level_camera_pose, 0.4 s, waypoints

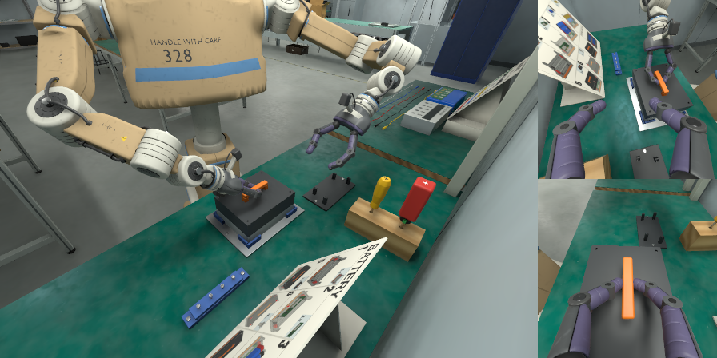R -35 462 524, 57 64 51, 68 -3 -74, 11, tips 0 -13 145, 0 14 146. L 139 336 506, -64 64 -43, -56 0 83, 62, tips 0 40 146, 0 -39 146. Base. Camera 578, 1 63 78, 100 -2 0
R491615381557564551568497426011t500500500i500500500 L535584376436564457444500583062t500500500i500500500 B500500500

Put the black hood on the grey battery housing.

R491615381557564551568497426032t500489501i500512500
